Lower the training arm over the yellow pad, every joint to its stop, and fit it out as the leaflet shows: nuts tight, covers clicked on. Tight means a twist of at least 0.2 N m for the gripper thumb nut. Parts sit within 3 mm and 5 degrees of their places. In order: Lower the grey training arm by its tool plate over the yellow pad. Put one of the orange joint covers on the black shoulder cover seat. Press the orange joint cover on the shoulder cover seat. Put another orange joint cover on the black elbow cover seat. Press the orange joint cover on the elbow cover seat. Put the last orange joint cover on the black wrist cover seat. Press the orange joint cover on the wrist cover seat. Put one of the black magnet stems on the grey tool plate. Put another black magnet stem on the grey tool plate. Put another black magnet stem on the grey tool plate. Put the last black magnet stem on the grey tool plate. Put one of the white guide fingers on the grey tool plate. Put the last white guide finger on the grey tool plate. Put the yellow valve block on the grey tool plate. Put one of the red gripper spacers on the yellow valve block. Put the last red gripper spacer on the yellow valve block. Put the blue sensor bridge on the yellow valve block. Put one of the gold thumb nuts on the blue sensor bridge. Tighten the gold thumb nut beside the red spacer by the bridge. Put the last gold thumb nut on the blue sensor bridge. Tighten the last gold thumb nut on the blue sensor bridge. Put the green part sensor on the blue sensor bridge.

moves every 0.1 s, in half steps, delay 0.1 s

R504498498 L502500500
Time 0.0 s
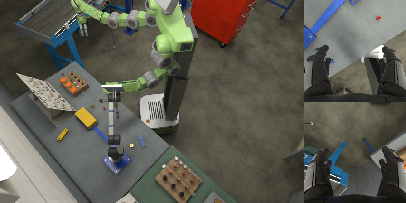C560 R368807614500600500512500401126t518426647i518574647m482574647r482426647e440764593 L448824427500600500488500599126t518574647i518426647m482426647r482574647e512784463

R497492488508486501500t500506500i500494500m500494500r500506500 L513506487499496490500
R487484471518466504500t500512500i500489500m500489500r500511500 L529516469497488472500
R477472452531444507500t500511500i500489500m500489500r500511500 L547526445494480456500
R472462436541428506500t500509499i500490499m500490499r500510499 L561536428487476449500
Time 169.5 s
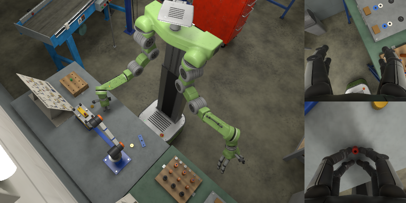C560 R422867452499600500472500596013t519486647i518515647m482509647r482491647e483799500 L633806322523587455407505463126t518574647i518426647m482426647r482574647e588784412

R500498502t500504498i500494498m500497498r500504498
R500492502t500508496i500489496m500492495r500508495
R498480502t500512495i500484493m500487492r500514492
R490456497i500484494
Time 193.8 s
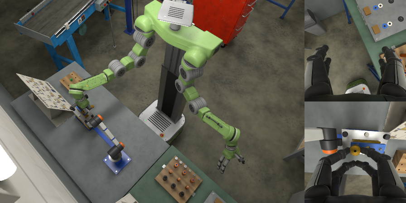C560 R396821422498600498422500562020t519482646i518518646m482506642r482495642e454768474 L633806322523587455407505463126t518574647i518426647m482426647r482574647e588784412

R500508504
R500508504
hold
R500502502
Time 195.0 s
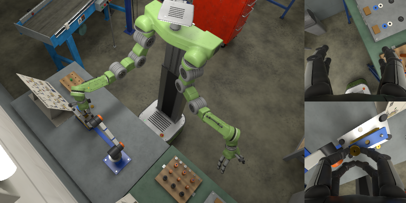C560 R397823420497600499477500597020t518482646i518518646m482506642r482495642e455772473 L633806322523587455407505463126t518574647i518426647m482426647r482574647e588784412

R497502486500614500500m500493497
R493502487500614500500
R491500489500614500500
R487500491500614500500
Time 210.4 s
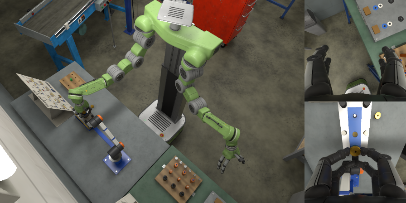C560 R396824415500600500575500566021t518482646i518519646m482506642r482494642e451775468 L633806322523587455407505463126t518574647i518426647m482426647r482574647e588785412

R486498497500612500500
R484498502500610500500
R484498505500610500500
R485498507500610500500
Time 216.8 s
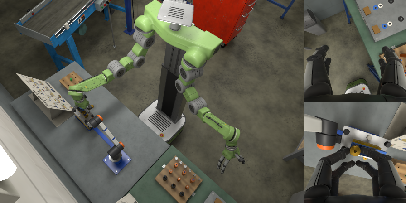C560 R395824422500600500412500547022t518481646i518519646m482506642r482494641e453769473 L633806322523587456407505463126t518574647i518426647m482426647r482574647e588785412

R511498491498606500500i500480493
R509498489498610500500
R507498487500612500500
R503498488500610500500
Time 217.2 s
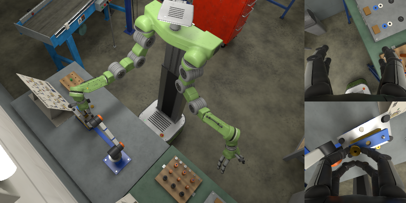C560 R397824420500600500471500596021t519482647i518519646m482506642r482494642e453772472 L633806322523587455407505463126t518574647i518426647m482426647r482574647e588785412

R499498486500610500500
R497498486500610500500
R493498489498610500500
R491498491498610500500
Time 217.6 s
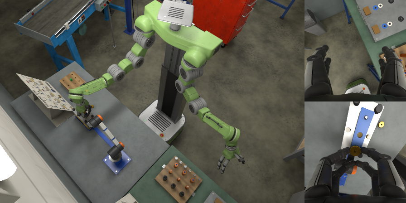C560 R397824417500600500542500591021t519482647i518519647m482506642r482494642e452774469 L633806322523587455407505463126t518574647i518426647m482426647r482574647e588785412

R487498493500610500500
R485498495500612500500
R486498499500612500500
R484498502500612500500
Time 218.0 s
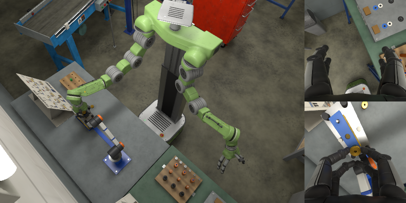C560 R393824414500600500598500520021t519482647i518519647m482506642r482494642e449775467 L633806322523587455407505463126t518574647i518426647m482426647r482574647e588785412

R484498505500610500500
R487498509500610500500
R487498511498610500500t499514494i501480492
R489498513500610502500i501480492
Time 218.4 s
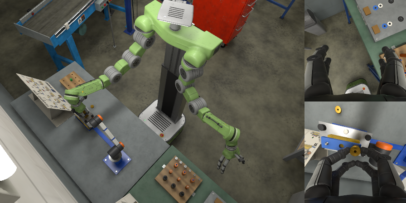C560 R390824415500600500581500441021t519482647i518519646m482506642r482494642e447775466 L633806322523587455407505463126t518574647i518426647m482426647r482574647e588785412

R492498517500612500500i501480492
R494498519500612500500i501480492
R498498518500610500500i501480492
R502498518500610500500i501480492
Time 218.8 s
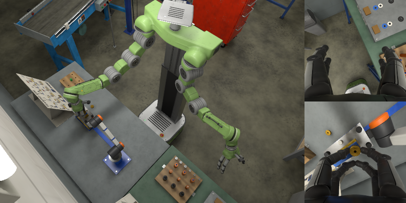C560 R388824418500600500521500402021t518482647i518519646m482506642r482494642e446777467 L633806322523587455407505463126t518574647i518426647m482426647r482574647e588785412

R504498520500610500500i501480492
R508498517500612500500i501480492
R510498517500612500500
R513498515500610500500
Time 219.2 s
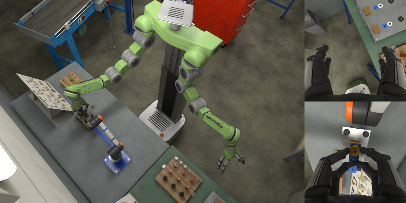C560 R390824421500600500434500425021t518482647i518519646m482506642r482494642e446781469 L633806322523587455407505463126t518574647i518426647m482426647r482574647e588785412

R515498511500610500500
R515498509500602500500
R511498507500564500500
hold
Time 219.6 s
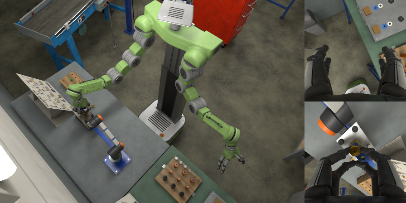C560 R392824423500600500400500491021t518482647i518519646m482506642r482494642e448785471 L633806322523587456407505463126t518574647i518426647m482426647r482574647e588785412

R500498504498504498500
hold
R500498504500500500500
hold
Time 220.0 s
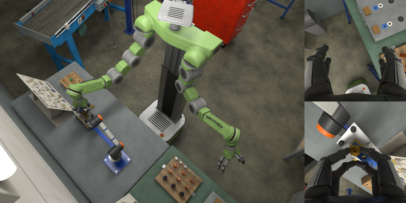C560 R393824423500600500400500496021t518482647i518519646m482506642r482494642e448786471 L633806322523587456407505463126t518574647i518426647m482426647r482574647e588785412

hold
R500498504500498500500t501511496i501485494m500495497r500505497
R500498504500496500500t500504499i500495498m500498499r500502499
R498498504500490500500t500499500i500501500m500501500r500499500
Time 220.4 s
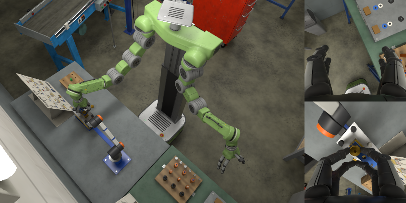C560 R393824423500600500400500495021t518482647i518519646m482506642r482494642e448785471 L633806322523587456407505463126t518574647i518426647m482426647r482574647e588785412

R496498502500476500500t500499500i500501500m500501500r500499500
R492498501500442500500t500498500i500501500m500502500r500498500
R488498497498406500500t500498500i500502500m500502500r500498500
R485500495498390500500t500495499i500505500m500508501r500492501
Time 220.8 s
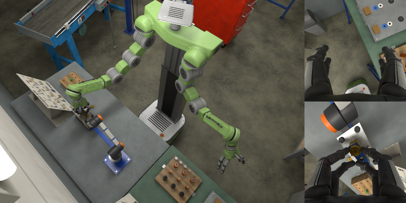C560 R391824423500600500407500463026t518479647i518521647m482508643r482492642e448784470 L633806322523587455407505463126t518574647i518426647m482426647r482574647e588785412

R487498493500386500500t500497500i500504500m500512503r500488503
R491498489500386500500i500502500m500512503r500488503
R495498486500386500500m500509503r500491503
R497498486498386500500m500506502
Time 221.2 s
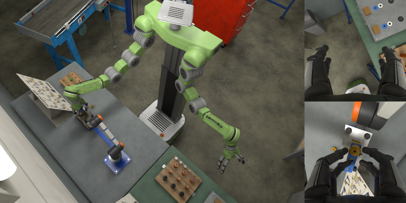C560 R389824420501600500467500406033t518476647i518525647m482520645r482480645e446780469 L633806322523587455407505463126t518574647i518426647m482426647r482574647e588785412

R501498486498386500500r500497501
R507498487500386502500m500502500
R509498487500386502500
R511500491500386500500r500499500
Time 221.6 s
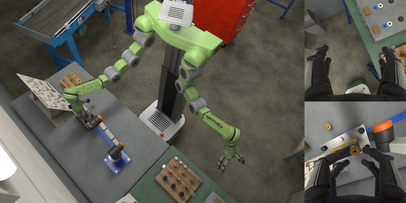C560 R389824416500600500550500413033t518476647i518525647m482524647r482477647e446777467 L633806322523587455407505463126t518574647i518426647m482426647r482574647e588785412

R513498493500386500500
R516498495498386500500
R518498498500384500500
R518498502500386500500
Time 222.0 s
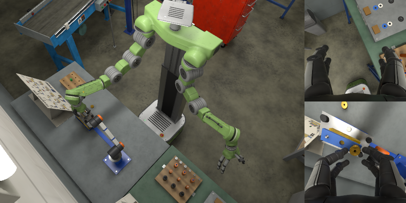C560 R392824414500600500598500481033t518476647i518525647m482524647r482476647e447775466 L633806322523587456407505463126t518574647i518426647m482426647r482574647e588785412

R519500506500386500500
R517500510500386500500
R513498515500386500500
R512498517500386500500
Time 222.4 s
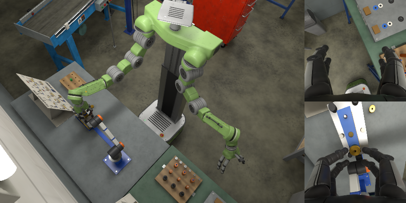C560 R396824415500600500578500562033t518476647i518525647m482524647r482476647e450776467 L633806322523587456407505463126t518574647i518426647m482426647r482574647e588785412

R510500517500386500500
R506500520500386500500
R502500522500386500500
R498498520500386500500
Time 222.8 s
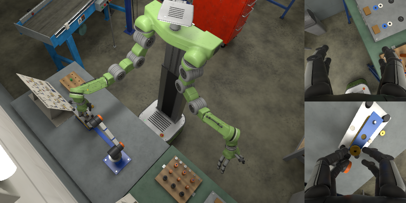C560 R397824418500600500504500600033t518476647i518525647m482524647r482476647e453775470 L633806322523587456407505463126t518574647i518426647m482426647r482574647e588785412

R496498518500388500500
R492500517500398500500
R491500513500414500500
R495498509500450500500
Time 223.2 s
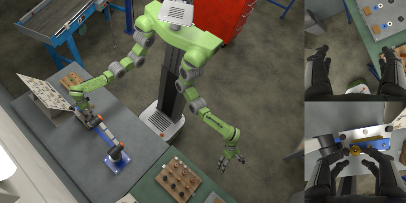C560 R396824422500600500432500573033t518476647i518525647m482524647r482476647e453772473 L633806322523587455407505463126t518574647i518426647m482426647r482574647e588785412

R498498504500482500500
hold
hold
R501500506500488500500t500504500i500497500m500497500r500503500
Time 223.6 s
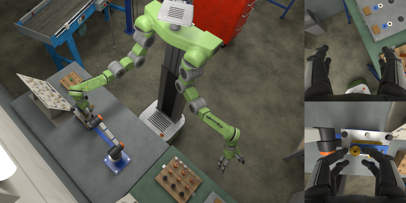C560 R395824422500600500421500562033t518476647i518525647m482524647r482476647e453770473 L633806322523587455407505463126t518574647i518426647m482426647r482574647e588785412

R499500506500478500500t500509500i500492500m500492500r500508500
R498500504500484500500t500506500i500494500m500494500r500506500
Rt500509497i500487496m500487496r500513496
Rt501520490i500471486m500473487r500527487
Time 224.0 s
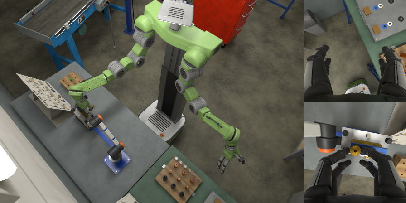C560 R395824422500600500415500553024t518481647i518521647m482518646r482482646e453770473 L633806322523587455407505463126t518574647i518426647m482426647r482574647e588785412

R500498502500508500500t501531482i500457473m500462475r500538475
R506498497500550500500t500531482i500457472m500470479r500530479e500498496 Le500502498
R509496493500592500500t500532482i500455472m500471481r500529481
R509496489498612500500m500472482 Le498492502
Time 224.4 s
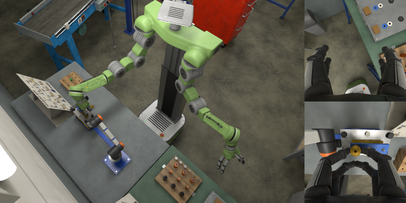C560 R396824421500600500431500572019t518484646i518519646m482505640r482495640e453770473 L633806322523587456407505463126t518574647i518426647m482426647r482574647e588785412

R507496487498618500500
R503496486500618500500
R499496486500618500500
R495496486500616500500
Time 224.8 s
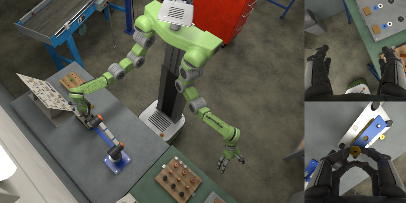C560 R397824418500600500511500599019t518484646i518519646m482505641r482496641e453773471 L633806322523587455407505463126t518574647i518426647m482426647r482574647e588784412

R493496489500616500500
R489496491500618502500
R487496493500616502500
R486496497500618500500
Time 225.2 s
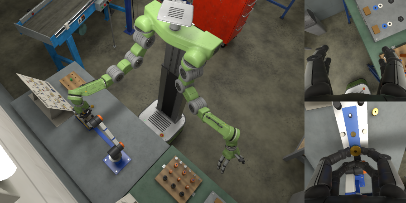C560 R395824415500600500584500555019t519484646i518518646m482505641r482496641e451775468 L633806322523587455407505463126t518574647i518426647m482426647r482574647e588784412

R484496502498618500500
R484496505500616500500
R485496507500616500500
R487496511500618500500
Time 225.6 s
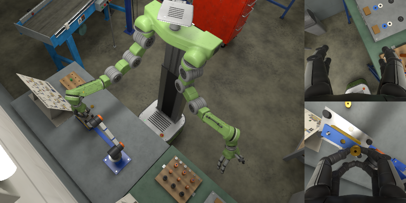C560 R392824414500600500598500482019t518484646i518518646m482505641r482496641e448775466 L633806322523587455407505463126t518574647i518426647m482426647r482574647e588784413

R489496513500618500500
R492496517500618500500
R494496519500614500500
R498496516500602500500
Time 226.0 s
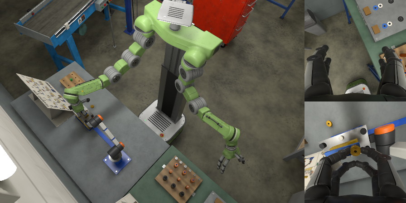C560 R389824417500600500539500408019t518484646i518518646m482505641r482496641e446777467 L633806322523587455407505463126t518574647i518426647m482426647r482574647e588784413

R499496514500584500500
R503496512500562500500
R503496508500542500500
R502496504500522498500
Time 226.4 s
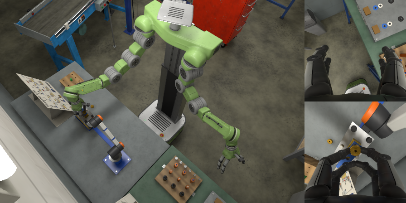C560 R388824419499600500484500401019t518483646i518518646m482505641r482496641e446779468 L633806322523587455407505463126t518574647i518426647m482426647r482574647e588784412

hold
hold
R502496504500516500500
R503496506500530500500
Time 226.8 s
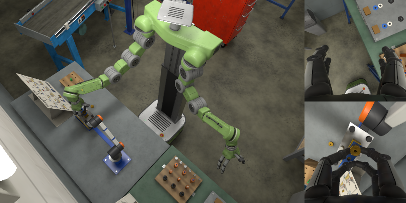C560 R388824420500600500477500403019t518483646i518518646m482505641r482496641e446779468 L633806322523587455407505463126t518574647i518426647m482426647r482574647e588784412

R503496506500532500500
R503496506500528500500
R502496504500518500500
hold
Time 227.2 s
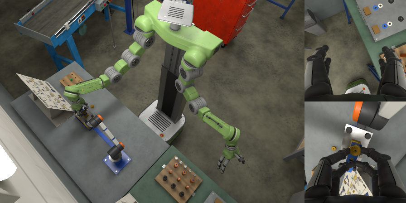C560 R389824421500600500457500410019t518483646i518518646m482505641r482496641e446780469 L633806322523587455407505463126t518574647i518426647m482426647r482574647e588784412

hold
Rt501525488i500465481m500477486r500522486
R502494502t500509497i500487496m500492496r500508496
Rt500499500i500500501m500500501r500500501
Rt500499500i500501500m500501500r500499500
R500496502t500499499i500501499m500501499r500499499
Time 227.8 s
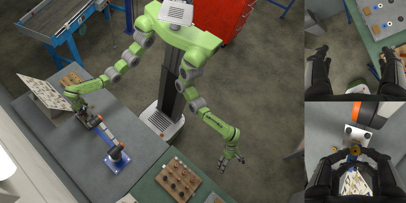C560 R389824421500600500456500410021t517482647i518519647m482506642r482494642e446780469 L633806322523587455407505463126t518574647i518426647m482426647r482574647e588784412

R500494504t500499499i500502499m500501499r500499499
R502476504498490500500t501496499i500505499m500508501r500492501
R505458508498476500500t501493500i500507500m500513503r500486503
R514464523500450500500t501495501i500505501m500514504r500486504
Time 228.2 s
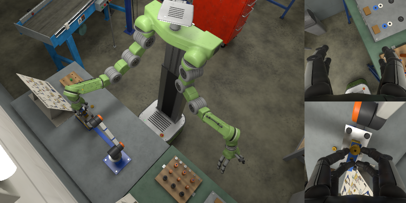C560 R389823421500600500457500410025t517479646i518521646m482508641r482492642e446780469 L633806322523587455407505463126t518574647i518426647m482426647r482574647e588784412

R526484540502428500500i500502501m500511504r500489504
R535506551502410500500m500507502r500493502
R542520556502398498500
R542530556502394498500
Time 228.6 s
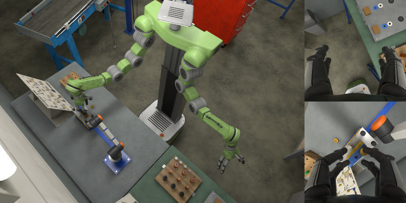C560 R394818427499600499507499400037t518474647i518526647m482524646r482476646e450781474 L633806322523587456407505463126t518574647i518426647m482426647r482574647e588784412

R540536557502392500500
R535540555502392500500m500501500r500499500
R531544555502392498500
R525548552502392498500
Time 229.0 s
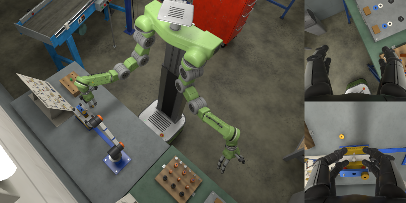C560 R402825439499600499577500436036t518474647i518526647m482525646r482475646e460787484 L633806322523587455407505463126t518574647i518426647m482426647r482574647e588784412

R517552551502394500500
R502556546500394500500
R489560537500394500500
R474562527500394500500
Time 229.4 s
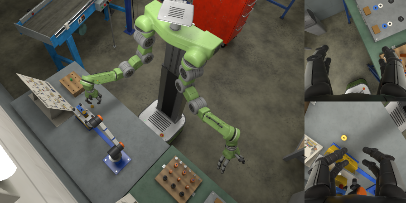C560 R406836449500600500599500511036t518474647i518526647m482526646r482474646e467792492 L633806322523587455407505463126t518574647i518426647m482426647r482574647e588784412

R467562517500394500500
R467562511500394502500
R475562508500402502500
R484552505498424502500
